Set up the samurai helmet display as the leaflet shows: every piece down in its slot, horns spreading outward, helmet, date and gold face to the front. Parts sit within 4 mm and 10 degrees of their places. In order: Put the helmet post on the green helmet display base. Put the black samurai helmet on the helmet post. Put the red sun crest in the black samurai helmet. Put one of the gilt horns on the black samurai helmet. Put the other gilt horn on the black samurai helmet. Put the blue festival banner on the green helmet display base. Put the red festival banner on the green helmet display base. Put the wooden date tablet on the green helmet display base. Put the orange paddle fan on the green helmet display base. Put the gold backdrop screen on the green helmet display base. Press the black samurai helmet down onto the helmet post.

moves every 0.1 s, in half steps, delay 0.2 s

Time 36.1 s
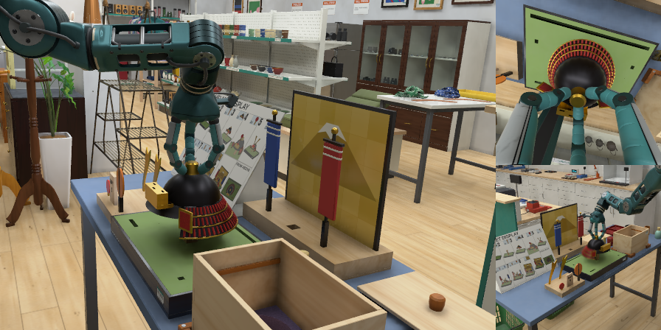C515 R475565473496600505523505403027t500477652i519511652m482510654e416504447

Rt500498500i503502500m496502499
hold
hold
hold
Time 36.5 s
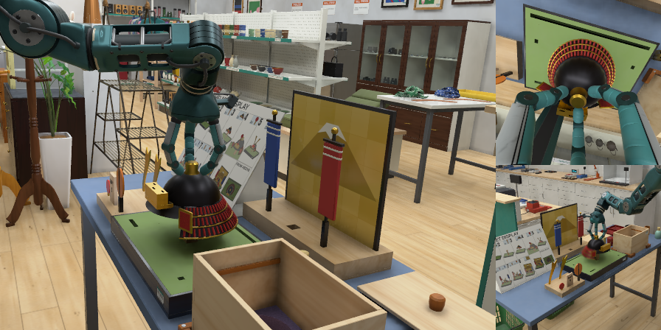C515 R475565473496600505523505403037t500474652i523513652m477513653e416505447

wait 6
R502500500
hold
hold
hold
R500482500t500496501i503502501m496502500
R498462504500500498500t500502501i498499501m503498500
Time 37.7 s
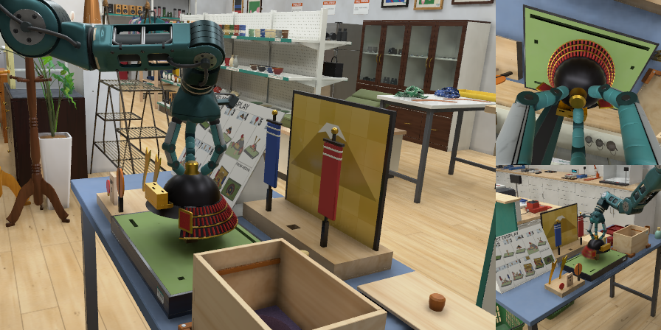C515 R475565473496600505523505403037t500474652i523513652m477513653e416504447

R481448522501502492500t500504500i496498500m505497500
R460450547504504484500t500506500m505497500
R436476572507508475500t500503499i496498499m503498499
R420504590510510469500t500510497i488493495m511494495
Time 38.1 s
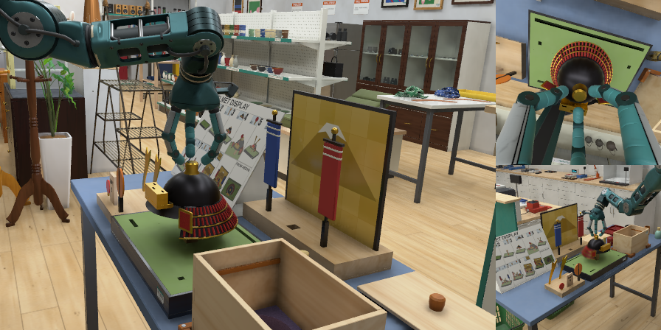C515 R474558475499600505522505403035t500474653i523513653m478513653e413507447

R410526599514510470500t500502499i498499499m503498499
R414532600517508474500t500507497i492496496m509495496
R419536598518508484500t500496502i504502503m495503503
R421540595517508496500
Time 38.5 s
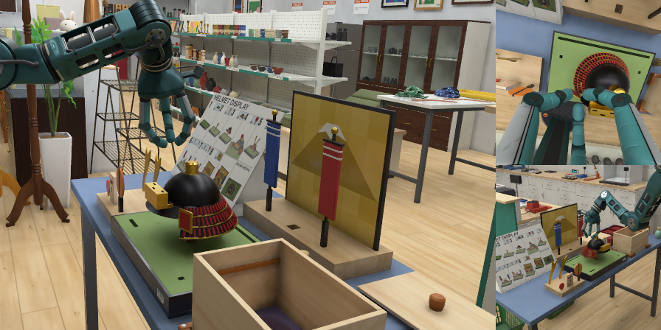C515 R460557492519598511518508402017t500482651i514508650m486508650e391521451

R423544595514508504500i505503503
R423546595511506507500
R423550597504506515500
R425552595497508520500
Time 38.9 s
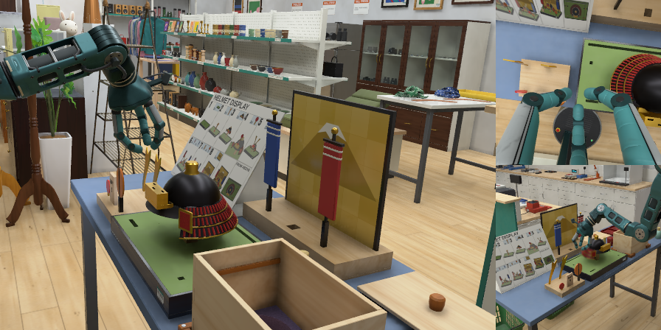C515 R444565512525595520512517402025t500479653i517510652m482510653e375526452

R427552595489508525500
R429556594481508526500
R436558587479508523500
R444556571480508518500
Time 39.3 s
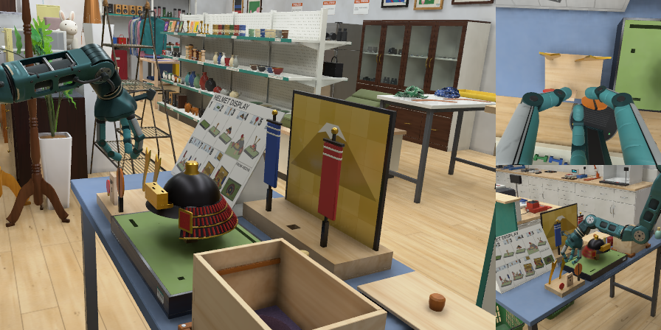C515 R428575532514598517505516401026t500479653i519511653m481511653e374525458

R459546549484506512500
R476532531489502507500
R488518513
hold
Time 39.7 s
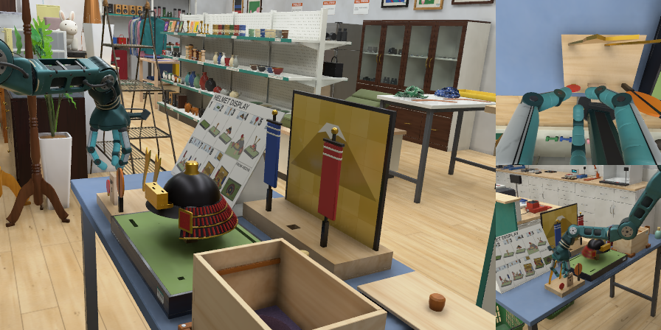C515 R416587547502600502498502400026t500479653i519511653m481511653e378519474

R500500498
hold
R500502500
R500512502500500502500
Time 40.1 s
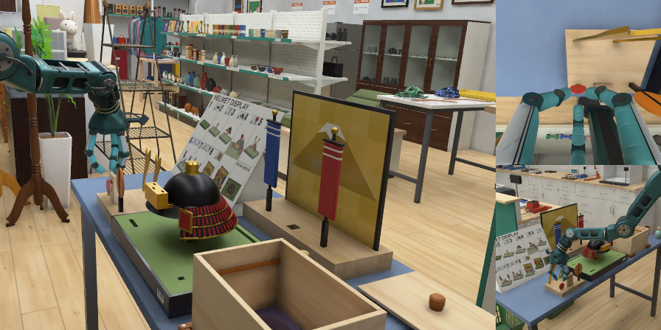C515 R414589548500600500498500400026t500479653i519511653m481511653e379518477

R499524504
R501536504500502502500
R500544502t500503500i497498500m503498500
R500540500t500506500i495497500m505497500
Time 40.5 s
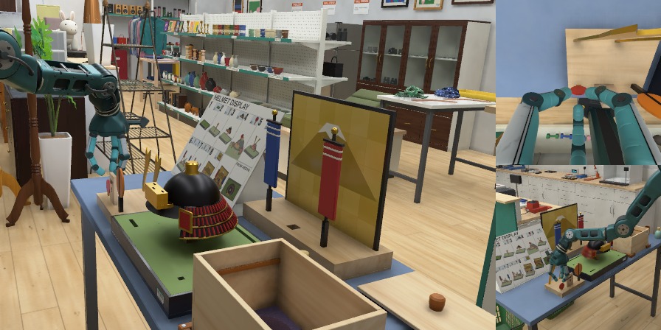C515 R414592549499600500498500400026t500479653i519511653m481511653e380517478

R500530500
R500516500t500506500i495497500m505497500
Rt500506500i495497500m505497500
Rt500506500i495497500m505497500
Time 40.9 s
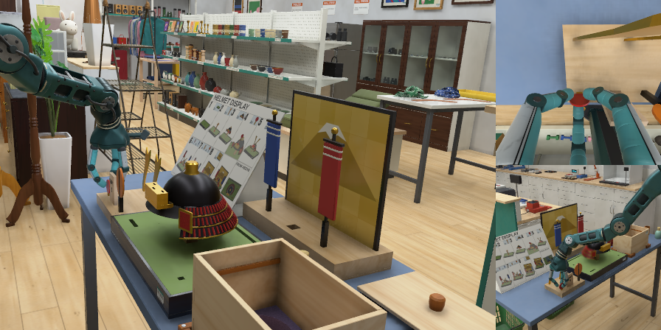C515 R414600549499600499497499400018t500483653i515509653m485509653e382514481

Rt500506499i495497499m501499499
Rt500506500i495497500
Rt500505500i495497500
Ri495497500
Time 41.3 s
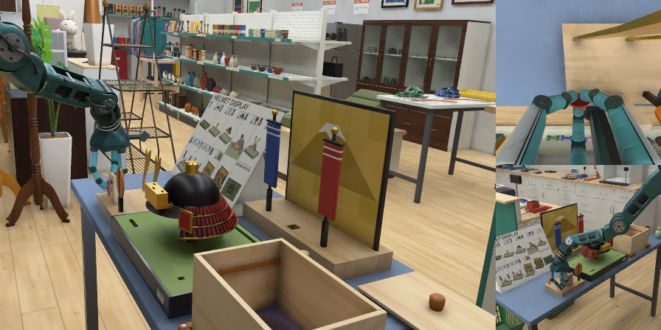C515 R414600549499600499497499400006t500490653i509505653m488507654e382514481

Rt500507495i491495493m511494494
Rt500511492i485491488m518490490
hold
R502496500t500514491i482490486m519489487
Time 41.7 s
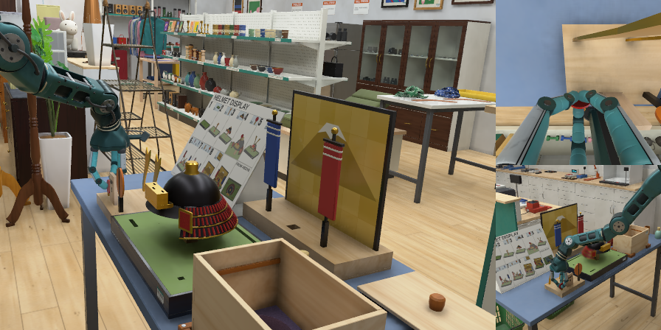C515 R414600549499600499497499400003t500493653i507504654m488507653e382514481

R502480500t500516490i479488484m522487485
R502464500t500518489i478487483m523487484
R500458500t500520487i476486480m525485481
R498462498t500518489i477487482m524486483
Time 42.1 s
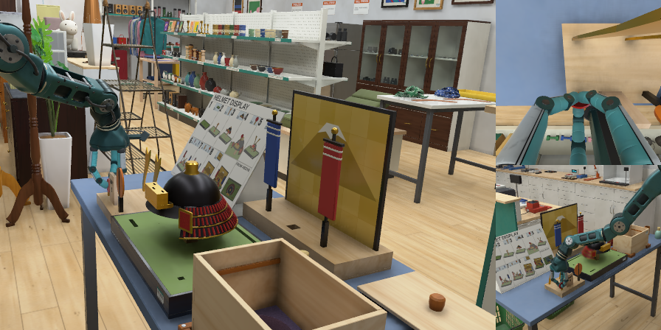C515 R414599549499600500497499400000t500494651i506503651m490506652e382515481

R498476500t500516490i480488485m521488486
R500492500
R500500500
hold
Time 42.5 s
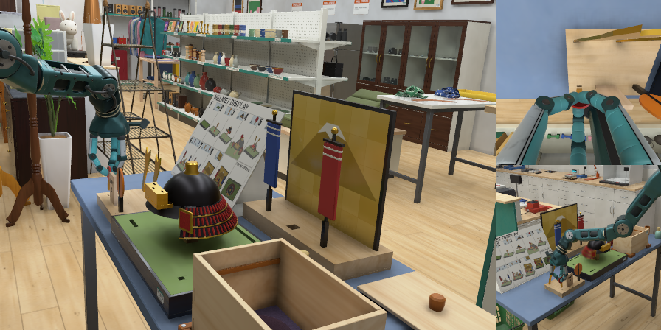C515 R414591549499600500497500400000t500494651i506503651m490506651e380517478

R500496500
R500480498
R501458496
R505428491
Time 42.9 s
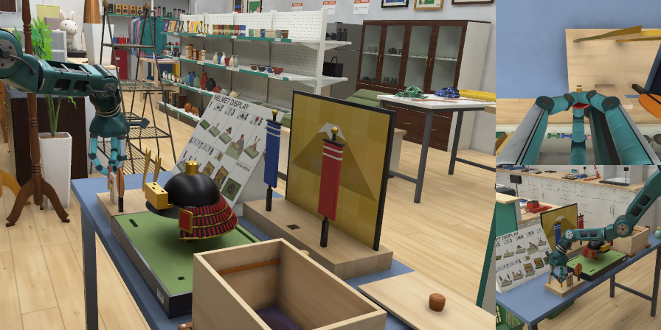C515 R414591549499600499497499400000t500494651i506503651m490506652e380517478

R511404481
R524398457t500518489i477487482m524486483
R537406430t500521487i474485479m526485480
R551426406498498502500t500523485i472484476m529483477
